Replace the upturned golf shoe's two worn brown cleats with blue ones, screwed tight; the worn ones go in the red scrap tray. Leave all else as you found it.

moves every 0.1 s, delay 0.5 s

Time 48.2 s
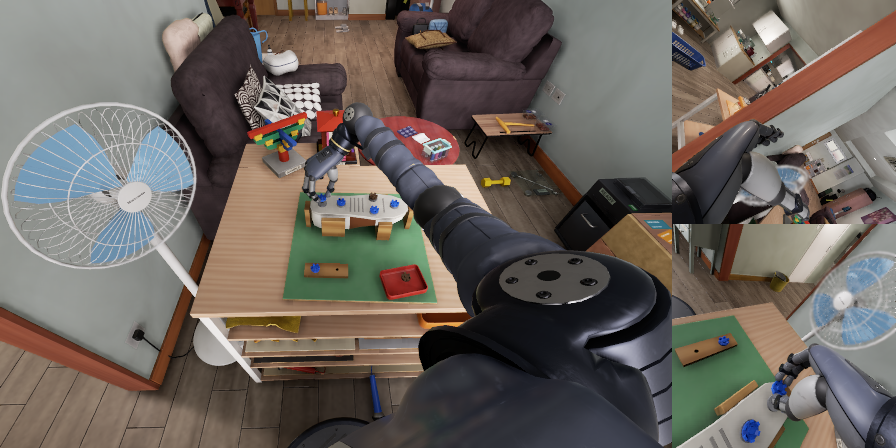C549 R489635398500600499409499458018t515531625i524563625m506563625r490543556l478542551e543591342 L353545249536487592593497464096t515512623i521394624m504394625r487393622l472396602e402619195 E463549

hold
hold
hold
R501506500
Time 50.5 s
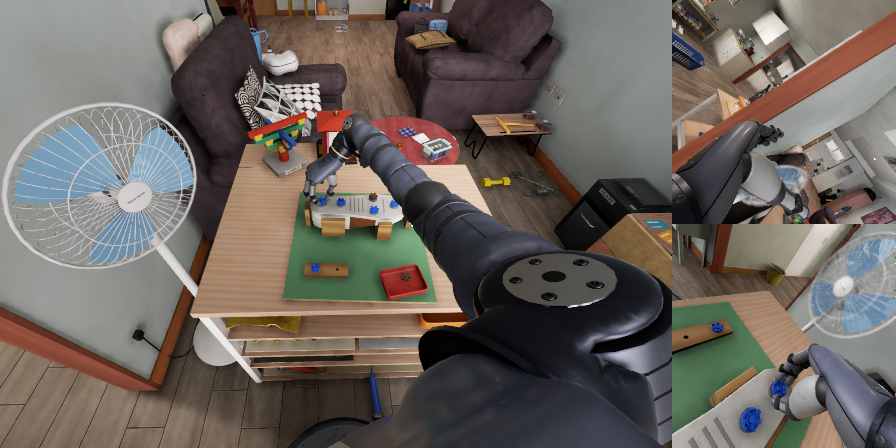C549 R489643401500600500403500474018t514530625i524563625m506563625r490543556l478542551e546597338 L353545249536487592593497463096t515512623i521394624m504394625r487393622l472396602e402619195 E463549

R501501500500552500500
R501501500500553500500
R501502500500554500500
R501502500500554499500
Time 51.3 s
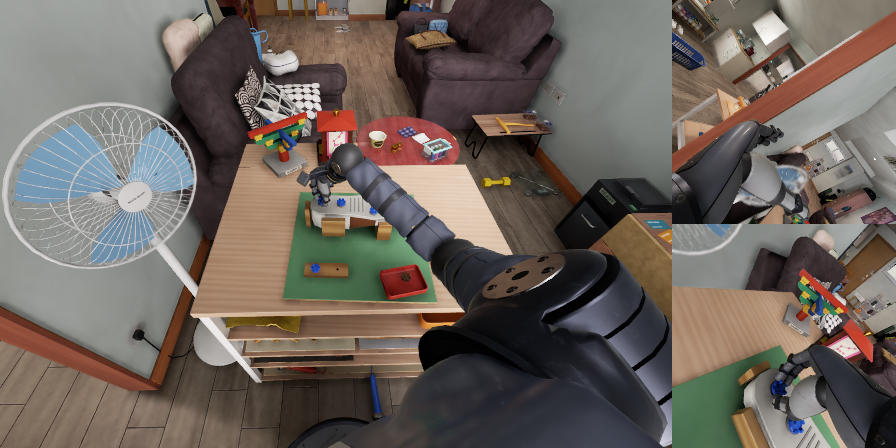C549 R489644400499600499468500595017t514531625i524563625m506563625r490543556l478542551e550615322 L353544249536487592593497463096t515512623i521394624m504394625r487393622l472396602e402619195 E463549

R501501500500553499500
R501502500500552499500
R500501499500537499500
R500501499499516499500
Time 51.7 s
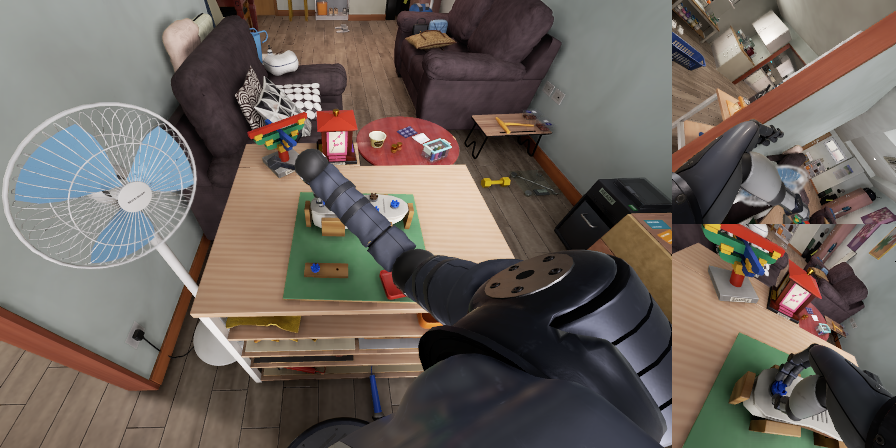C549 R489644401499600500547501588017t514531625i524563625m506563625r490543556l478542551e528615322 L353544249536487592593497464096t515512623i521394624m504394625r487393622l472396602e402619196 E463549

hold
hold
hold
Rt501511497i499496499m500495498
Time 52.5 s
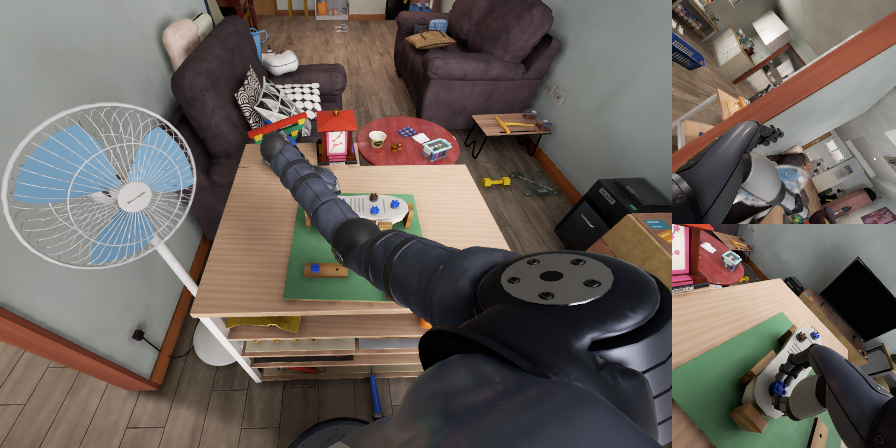C549 R489644401500600500597500524018t514530625i524563625m506563625r490543556l478542551e508602327 L353544249536487592593497464096t515512623i521394624m504394625r487393622l472396602e402619195 E463549

R500498500501499500500t500496500i500504500m500504500
R500497500501492500500i500502500m500502500
R500496500500482500500t500497500m500501500r500498504l500499503e517514496
R501498500499468500500t501499500
R501499501500456500500i500501500r500498507l501498506
R501500500500450501500t501501499l500499503
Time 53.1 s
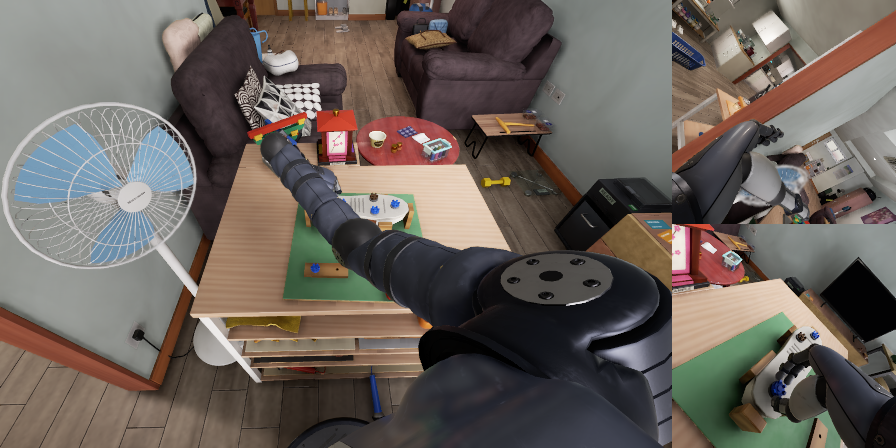C549 R489643400500600500597500525025t514527625i524566625m506567625r490543556l478542551e509602327 L353544249536487592593497463096t515512623i521394624m504394625r487393622l472396602e402619195 E463549

R500500500500449500500l500500503
R500500500500450500500r500500502l500500502e550511496
R500500500500450501500r500500502
R501500500500449501500r500500502
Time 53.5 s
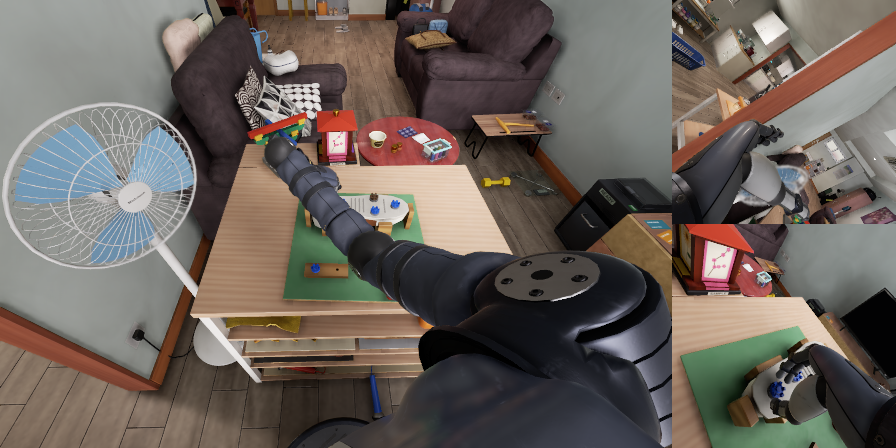C549 R489642401500600500576500564028t515524625i524567625m506568625r490541560l478540554e521611323 L353545249536487592593497463096t515512623i521394624m504394625r487393622l472396602e402619195 E463549

R501499500500449501500l500500501
R501499501500450501500
R500499501499450501500
R500500502499450501500
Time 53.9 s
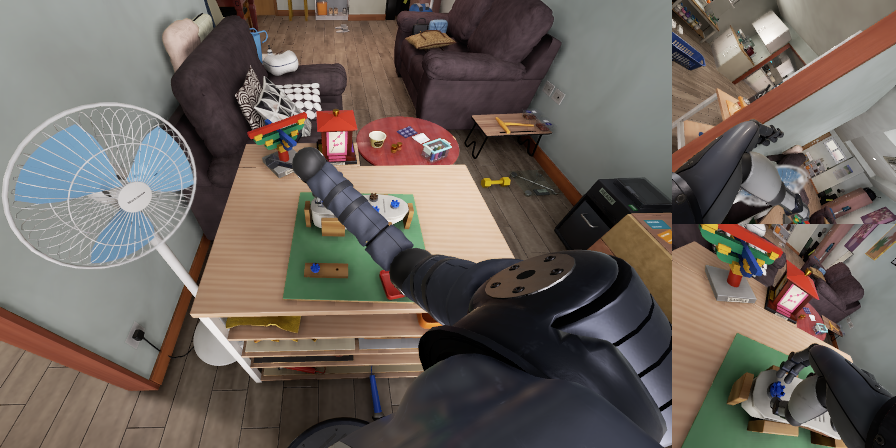C549 R489642400501600500510500599028t515525624i524568625m506568625r490540564l478540558e541617321 L353544249536487592593497463096t515512623i521394624m504394625r487393622l472396602e402619195 E463549

R501499502500450501500l501499501
R501499502500450501500
R501499502499450501500
R500499502499450501500
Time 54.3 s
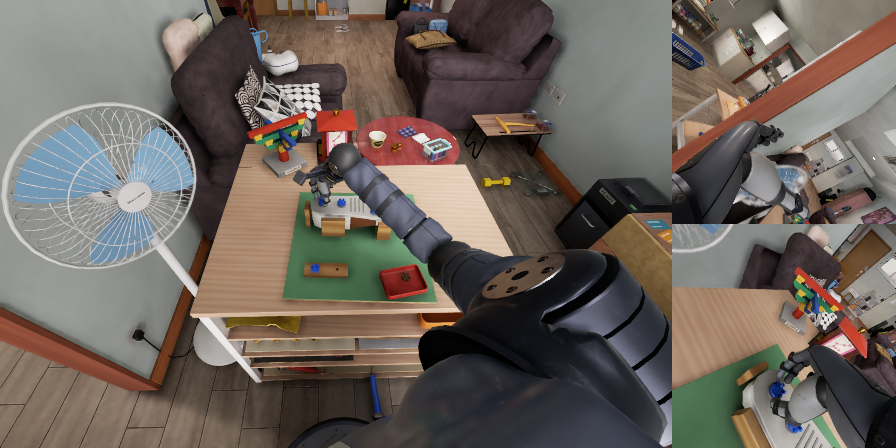C549 R489642400501600500438501579028t515525624i524568625m506568625r490540566l478540559e557611325 L353544249536487592593497463096t515512623i521394624m504394625r487393622l472396602e402619195 E463549

R499500500500451501500
R499501500500462500500
R500501500500475500500t500503500i500496500m501496500
R501502500500488500500t500504500m501495500
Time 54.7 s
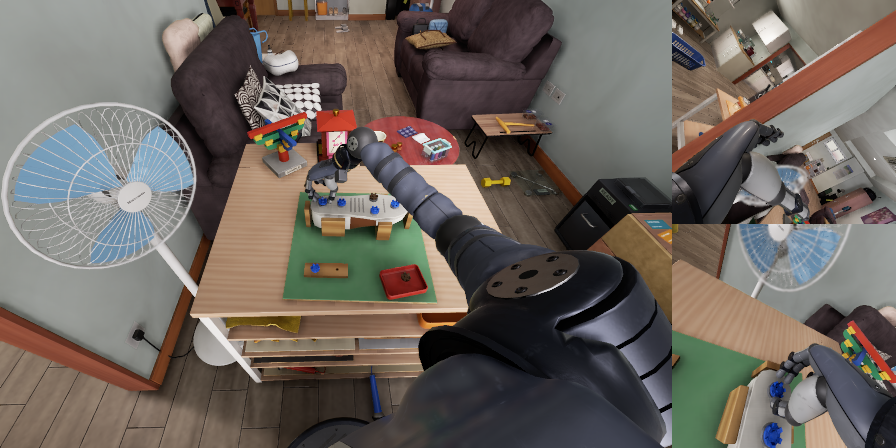C549 R489642400501600500401501515028t515525624i524568625m506568625r490540566l479539560e554602334 L353544249536487592593497464096t515512623i521394624m504394625r487393622l472396602e401619195 E463549

R501502500500496500500i500496500m500495500
Rt500498500i500495500m500495500
R500502500m500495500
Rt500500501i499500500m500499500
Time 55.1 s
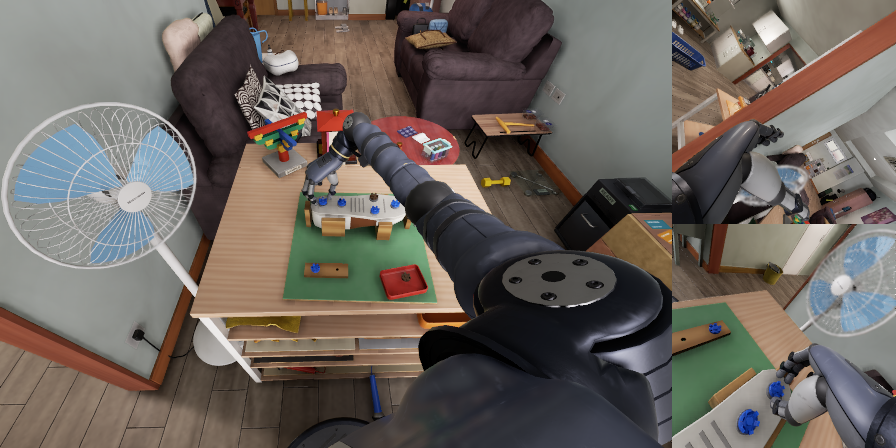C549 R489643400500600500409500459026t515526624i524567625m506567625r490540566l479539560e540590342 L353544249536487592593497464096t515512623i521394624m504394625r487393622l472396602e402619195 E463549

R501503500500502499500t500508499i499499500m500498499l500500499
R501503500500509500500t501515497i499497499m500496498r500500497l500500497
R501503500500518500500t502517495i499494498m500494497l501500497
R501503500500532500500r500500497
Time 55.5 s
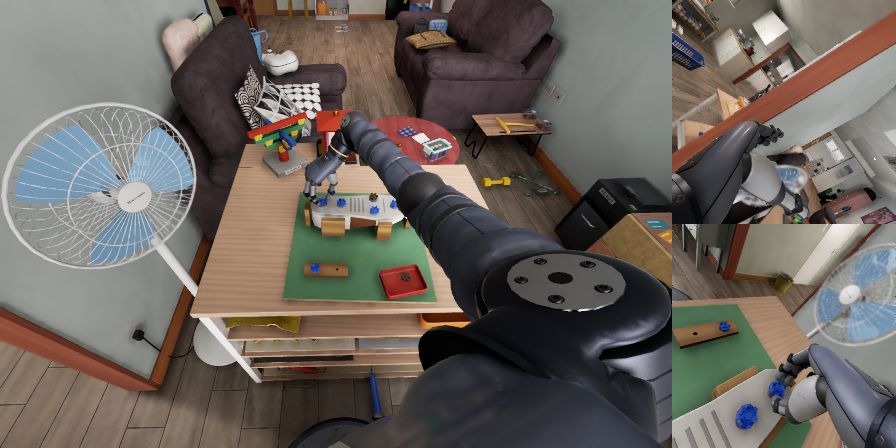C549 R489643400500600500410500456021t515526624i524562626m506562626r490540566l479539560e538589343 L353544249536487592593497464096t515512623i521394624m504394625r487393622l472396602e402619195 E463549

R500503500500544500500t502516496i499492498m499492497r500500497l501501497
R500502500500550500500
R500502500500551500500r500500497l500500498e528525474
R500503499500552500500r499500497l500500498e510530471
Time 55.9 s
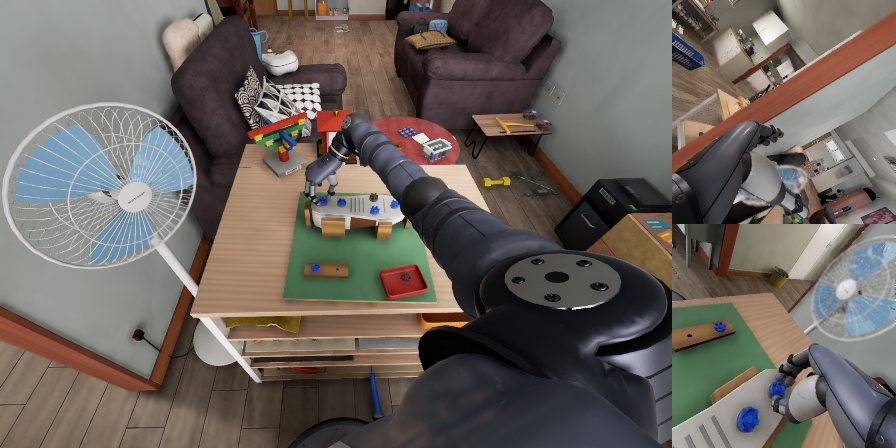C549 R489644401500600500405500468018t514529624i523562625m507562625r490540563l479539557e542593341 L353544249536487592593497463096t515512623i521394624m504394625r487393622l472396602e402619195 E463549

R500503499501554500500
R500503500501554500500e486526477
R499502500500554501500t504516495r500501498l500501499
R499502500500554500500
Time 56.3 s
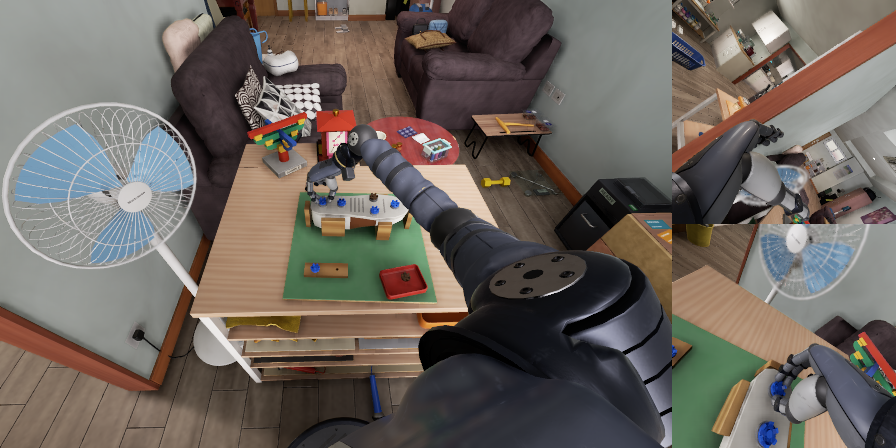C549 R489644401501600500407501536017t514529624i524562625m506561625r491540560l479540554e557604331 L353544249536487592593497463096t515512623i521394624m504394625r487393622l472396602e401619196 E463549

R499503500500554500500
R499502500501555500500r500501499l500501499
R499502500500555499500
R499503500500554499500e449487506
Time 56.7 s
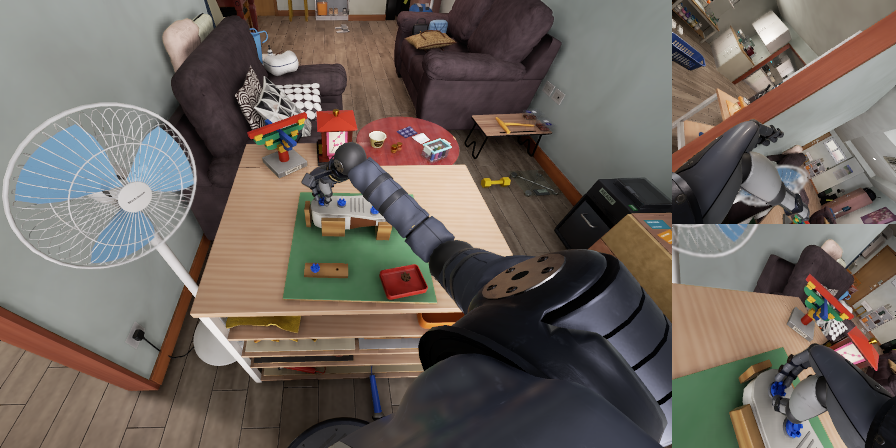C549 R489644401500600500461500592017t513529624i524561625m506561625r490540558l479540553e551615322 L353544249536487592593497463096t515512623i521394624m504394625r487393622l472396602e402619196 E463549

R499503500500554499500r500502499e454478512
R499502500500554500500
R499502500500552500500t504514497i499494498m500493498
R499502500500536499500t502506499i500497499m500497499r500499500
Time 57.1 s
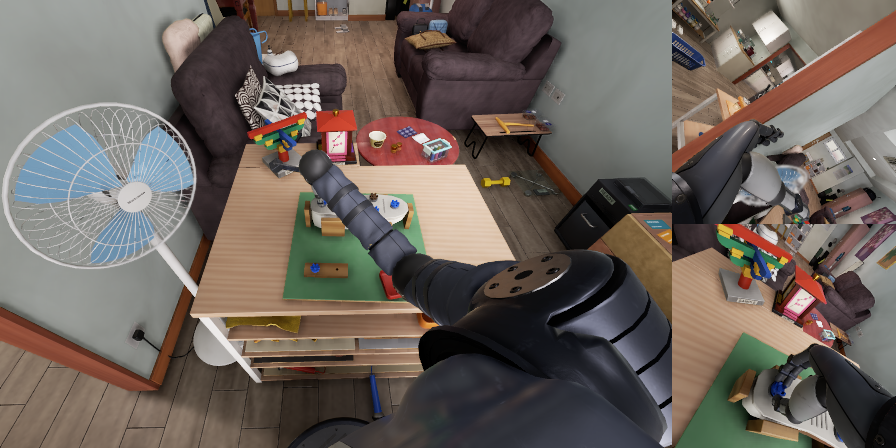C549 R489644401500600500539501592017t514529624i524562625m506561625r490542557l478541551e531617320 L353544249536487592593497464096t515512623i521394624m504394625r487393622l472396602e402619196 E463549

R499501500500515499500t500499500i500501500m500501500
Rt500498500i500502500m500502500
Rt500497500i500503500m500503500
Rt500496500i500504500m500503500
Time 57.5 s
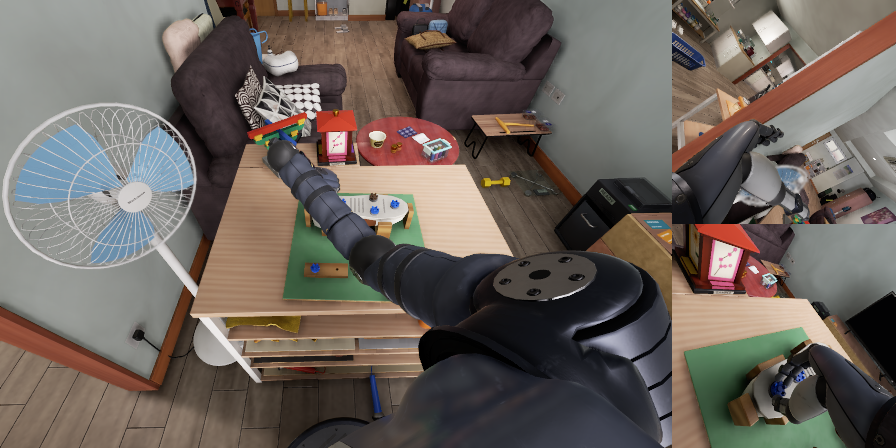C549 R489644401499600500593501537017t514529624i524562625m506561625r490543556l478542551e512606326 L353544249536487592593497464096t515512623i521394624m504394625r487393622l472396602e402619196 E463549

Rt500497500m500503500
R500499500t501500500i500503500m500503500r500499502l500499504
R500497500500494500500t501501500r500498506l500499503
R500495500500485500500r500499505l501498506
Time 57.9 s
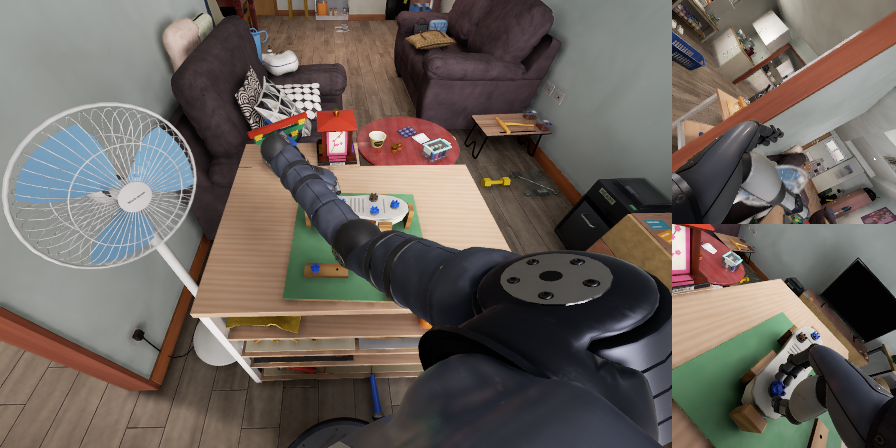C549 R489644400500600500597500524022t514527624i524564626m506564626r490542556l478542551e508602327 L353544249536487592593497464096t515512623i521394624m504394625r487393622l472396602e402619195 E463549

R501497500500471500500
R501499501500457500500r500500502l500500503e539529488
R501500500500451500500r500500502l500500502
R501500500500450501500
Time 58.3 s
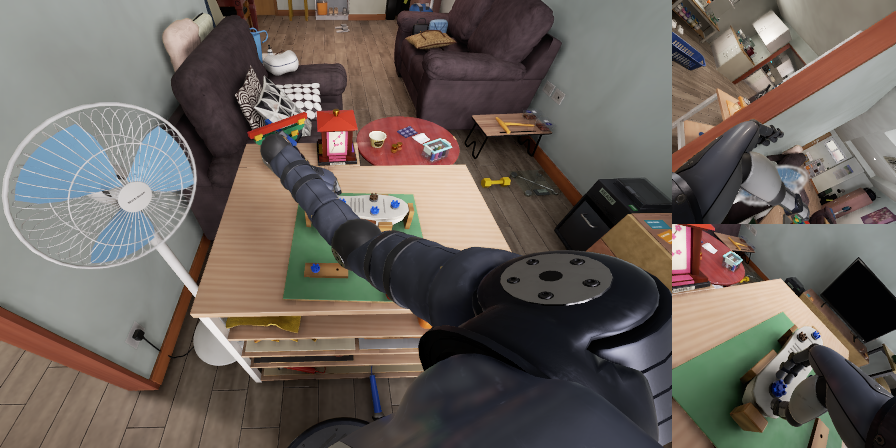C549 R489644400500600500596500528028t514525624i524568626m506568626r490541559l478541554e509603326 L353544249536487592593497463096t515512623i521394624m504394625r487393622l472396602e402619195 E463549

R500500500500449501500r500500502
R500499500500449500500r500500502l500500501e550506499
R500500500500450500500
R501500500500450501500r500500502
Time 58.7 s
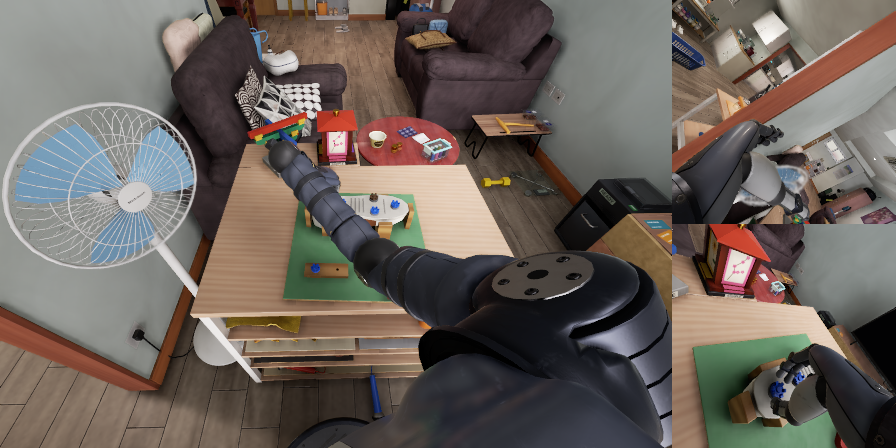C549 R489643401501600500566500575028t514525624i524568626m506568626r490540563l478540558e524614322 L353545249536487592593497463096t515512623i521394624m504394625r487393622l472396602e402619195 E463549

R501499501500449501500
R501499501499449501500
R501500501499450501500
R501499502499450501500
